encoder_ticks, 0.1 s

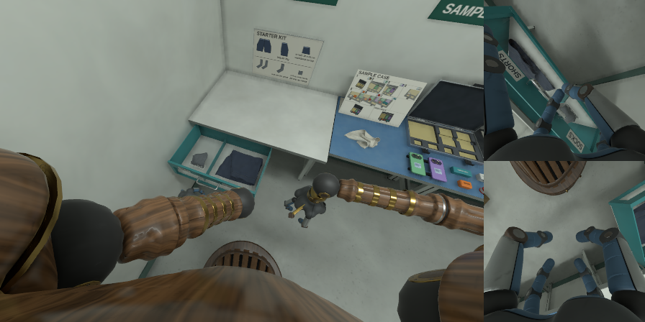R joints 66 71 -129 134 48 -78 80, 385 -218 947, 0 1 -100, 100 0 0, 70, tips 0 -45 179, 45 0 179, 0 44 179, -45 0 178. L joints -45 43 144 99 3 -88 -110, 438 320 726, 52 -32 -79, -83 4 -56, 0, tips 0 6 179, 145 0 159, 0 -13 180, -146 0 158. Torso joints 535. Base. Head 10 58. Camera 103 10 1765, 52 9 -85, 18 -98 0
2797,2852,578,3574,2596,1157,2953,70,0,-45,179,45,0,179,0,44,179,-45,0,178,1531,2542,3687,3171,2084,1041,801,0,0,6,179,145,0,159,0,-13,180,-146,0,158,535,0,0,2048,2163,2709

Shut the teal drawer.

2839,2874,561,3588,2592,1172,2945,70,0,-45,179,45,0,179,0,44,179,-45,0,178,1540,2528,3692,3129,2106,1063,787,0,0,4,178,146,0,158,0,-6,178,-146,0,158,537,0,0,2048,2161,2709
